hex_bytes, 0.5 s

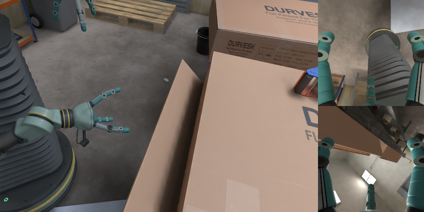R -102 554 507, 86 25 44, -46 0 89, 142, tips 0 -82 146, 71 41 147, -71 41 147. L -279 356 802, 0 100 0, 48 0 -88, 142, tips 0 82 147, 71 -41 147, -71 -41 147. Camera 1392, 6 71 71, 100 -8 0

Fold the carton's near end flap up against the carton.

done
